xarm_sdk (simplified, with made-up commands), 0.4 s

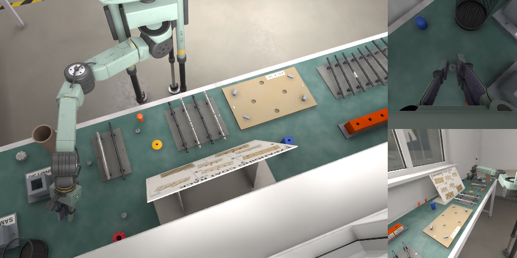R 822 -485 49, 42 -34 -84, -63 -78 0, 17. Base. Camera 1077 -114 1094, -39 14 -91, 30 95 2
arm.set_servo_cartesian([821.7, -484.9, 49.2, 179.9, -32.8, -39.1])
arm.set_gripper_position(122)
base.move(0.0, 0.0, 0.0)

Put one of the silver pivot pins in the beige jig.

arm.set_servo_cartesian([821.7, -484.9, 43.2, 179.9, -32.8, -39.1])
arm.set_gripper_position(2)
base.move(0.0, 0.2, 0.0)
